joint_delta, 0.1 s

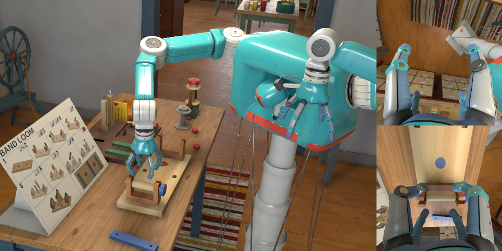R joints 79 42 -90 79 93 -70 -25, 517 -180 133, -1 1 -100, 23 97 1, 68, tips 0 -40 123, 41 0 123, 0 40 123, -40 0 123. L joints 96 75 -60 118 -62 103 -21, 350 271 434, 0 0 -100, 0 -100 0, 126, tips 0 73 123, 73 0 123, 0 -73 123, -73 0 123. Torso joints 548. Base. Camera 1258 755 915, -63 -63 -46, -73 68 6

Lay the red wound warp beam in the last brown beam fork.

R497597488615492513519501t500500500i500500500m500500500r499500500 L498500499503498497500500 T502 B500500500
